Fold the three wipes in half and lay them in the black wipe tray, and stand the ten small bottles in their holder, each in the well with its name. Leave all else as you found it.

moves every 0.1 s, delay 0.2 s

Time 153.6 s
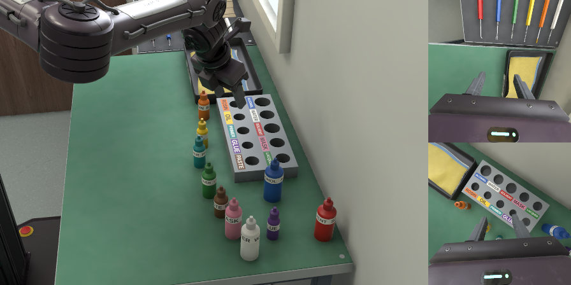C538 R512669501526592530572502431052e455590420 L465672609522597503596478515060e396577649

R513501463500518499500 L490498502
R514501463500517498500 L490498502
R514501464500517498500 L490497503
R514502466500517499500 L489497503
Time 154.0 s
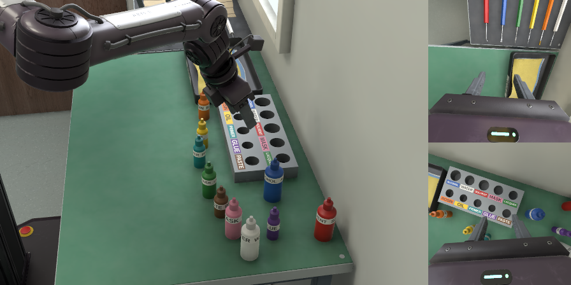C538 R518669484535591522551501414052e450589413 L461671610521598503597478515060e391578650

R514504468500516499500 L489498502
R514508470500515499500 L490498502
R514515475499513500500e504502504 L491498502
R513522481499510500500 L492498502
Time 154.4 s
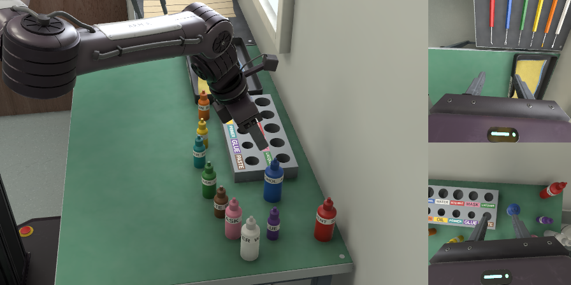C538 R525671470541590512528500404052e446589409 L457671611521598503597478514060e386578650

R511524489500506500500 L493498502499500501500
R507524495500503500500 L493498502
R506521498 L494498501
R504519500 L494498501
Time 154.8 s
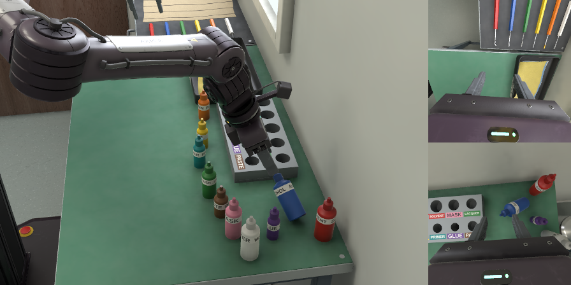C538 R532682463542591506515500401052e448593412 L454670612521598502597479515060e381579651

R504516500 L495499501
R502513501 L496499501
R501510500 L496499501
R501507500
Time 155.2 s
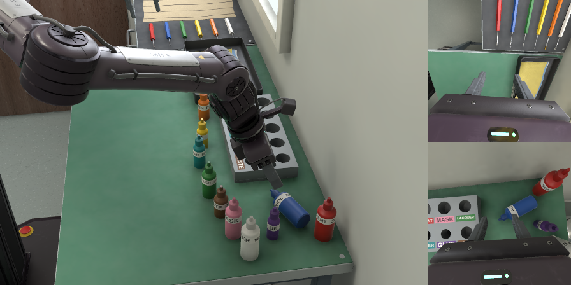C538 R534689463542591506515500401052e450596415 L452669613521598502597479515060e379579651

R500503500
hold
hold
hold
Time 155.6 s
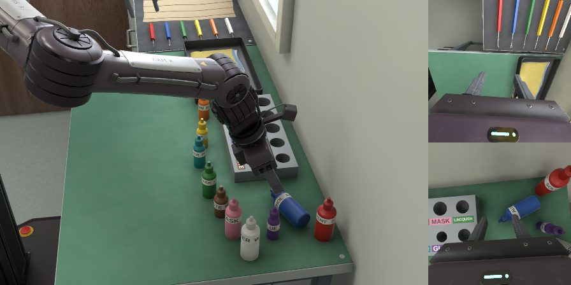C538 R534692463542591506515500401052e451598416 L451669613520598502597479515060e378579651

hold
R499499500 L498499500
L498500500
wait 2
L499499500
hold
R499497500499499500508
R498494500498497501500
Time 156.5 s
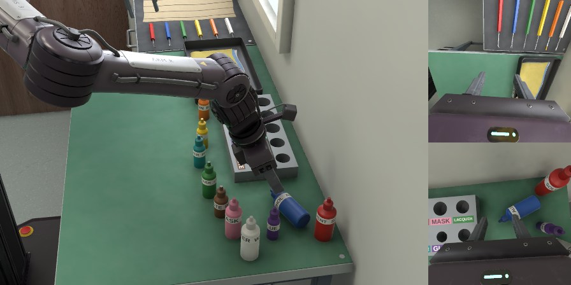C538 R534692463542591506515500401052e451598416 L451669613520598502597479515060e378579651

R498491500497495502500
R498490499495493502500
R497489499494492502500
R497489499494491503500
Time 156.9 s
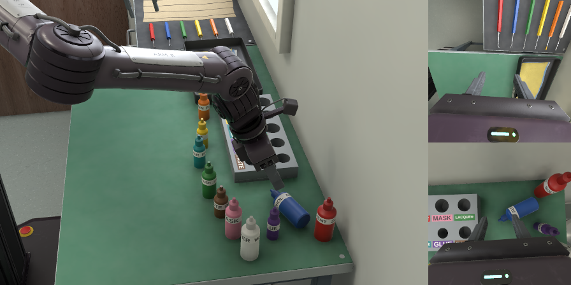C538 R534689463540592505521496402053e451596417 L451669613520598502597479515060e378579651

R497491499493490503500e509490507
R498494499493489504500e510491509
R499496499492488504500
R499497498491488504500
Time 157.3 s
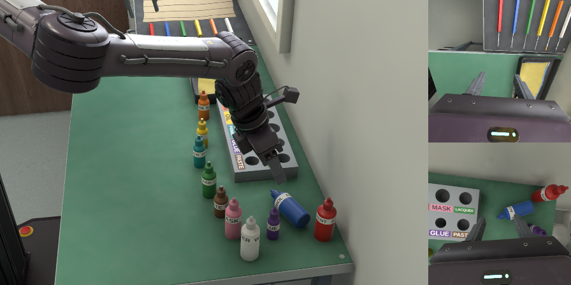C538 R533685463535594501537487408060e454592419 L451669613520598502597479515060e378579651

R499498498491487504500
R499498497491487504500
R499498497491487504500
R500498496491487505500
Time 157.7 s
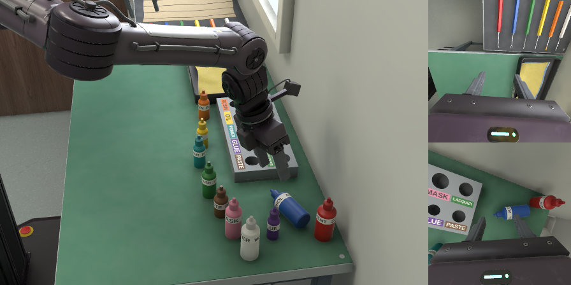C538 R533685462530595494555478420060e458590423 L451669613520598502597479515060e378579651

R500498497491487505500
R501498497491487504500
R502499496491487504500
R501499495491487504500
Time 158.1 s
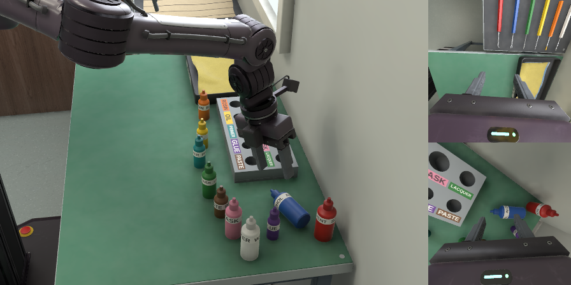C538 R534684461525596487570473434060e461589427 L451669613520598502597479515060e378579651

R501498496491487504500
R501498495491488504500
R501499496491487504500
R501499496491487504500
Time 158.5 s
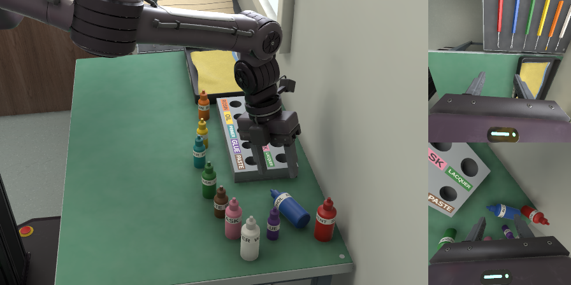C538 R535684459523595478584469456060e464588434 L451669613520598502597479515060e378579651

R501498496491487504500
R501498496491487504500
R502499496491487504500
R501500495491487504500e507498518
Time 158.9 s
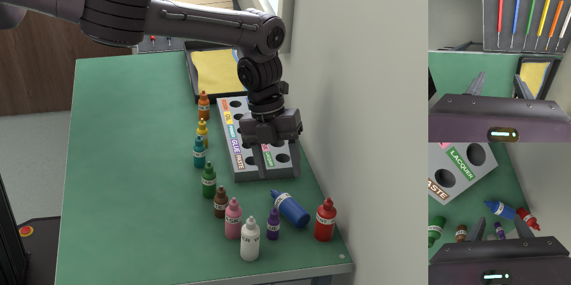C538 R536684457522593470592470476060e466587438 L451669613520598502597479515060e378579651

R501501496491487504500
R501501496491487504500
R501502496491487504500
R501503496491487504500
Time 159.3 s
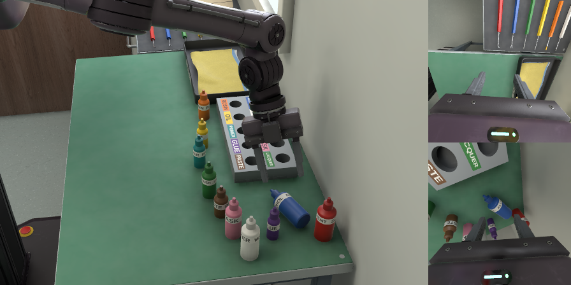C538 R537684456523589462597475499060e468586444 L451669613520598502597479515060e378579651

R501503496491487504500
R501504496491487504500
R501504496492488503500
R501504497492488503500
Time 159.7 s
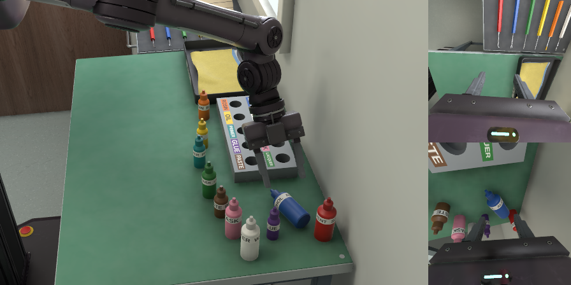C538 R538685454526585454596482521060e469586449 L451669613520598502597479515060e378579651

R501504496492489503500
R501504497493491503500
R501503497495492503500
R500503497495492502500e499508502
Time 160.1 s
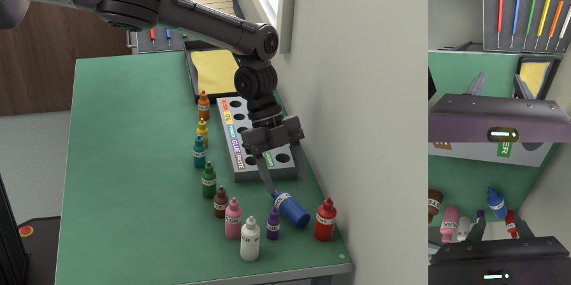C538 R539688453530581449591491540060e470588452 L451669613520598502597479515060e378579651

R500503497496493502500
R500502497497495502500
R500501499497496501500
R499501499497497501500
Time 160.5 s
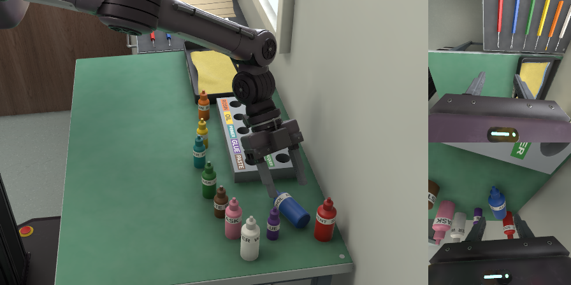C538 R540689452533578447587497550060e469590453 L451669613521598502597479515060e378579651

R499501499498498501500
R499500498500499500500
hold
hold
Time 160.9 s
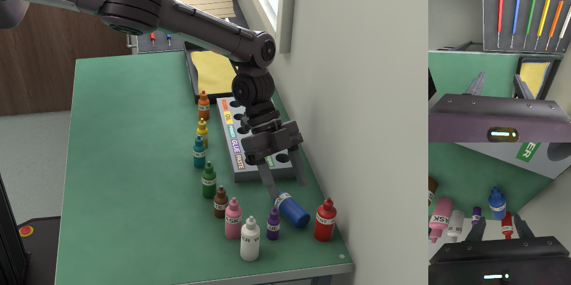C538 R540690452534577446585500553060e470590455 L451669613520598502597479515060e378579651

hold
R499503499
R499506499
R499509498
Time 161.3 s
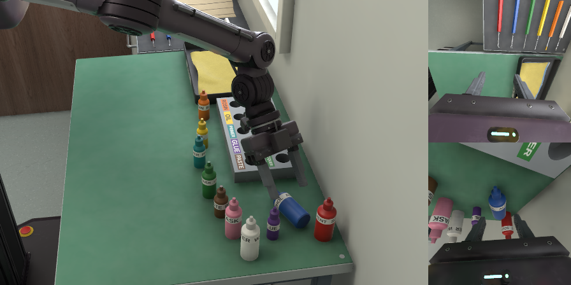C538 R540690452534577446584500553060e470590454 L451669613520598502597479515060e378579651

R499509498
R499511498
R499511498
R499510498e497514503
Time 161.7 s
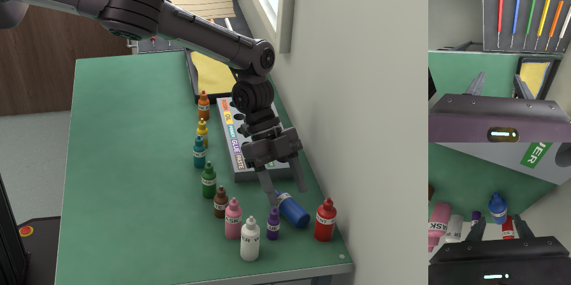C538 R540694452534577446585500553060e469593455 L451669613520598502597479515060e378579651

R499509498
R499508497
R499507499
R499505498
